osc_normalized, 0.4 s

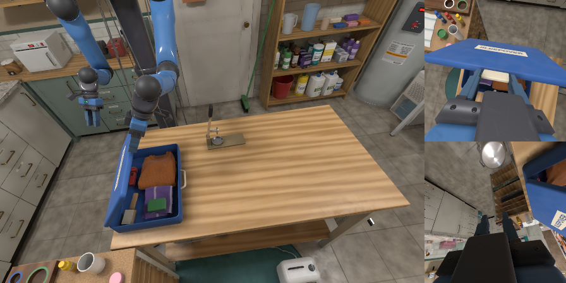R 410 -216 226, 51 -21 -84, 37 93 0, 31. L 679 59 329, 12 -50 -86, -99 -1 -13, 62. Base. Camera 1174 319 837, -66 2 -75, 13 99 -8

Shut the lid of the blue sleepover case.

[0.000, 0.000, 0.000, 0.000, 0.000, 0.000, 0.34, 0.001, 0.268, -0.235, 0.130, 0.005, 0.019, -0.25, 0.000, 0.000, 0.000]
